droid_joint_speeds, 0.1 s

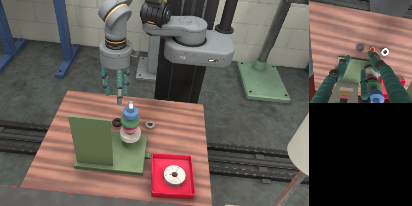R joints 82 -65 24 101 -18 65 -85, 427 -255 879, -1 0 -100, -78 62 1, 57. Torso joints 654. Base. Camera 1136 -118 1499, -74 0 -67, -7 99 8

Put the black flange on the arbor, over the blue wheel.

[0.15, -0.12, 0.50, 0.31, 0.30, -0.97, 0.25, 0.56, 0.000, 0.000, 0.000, 0.00]
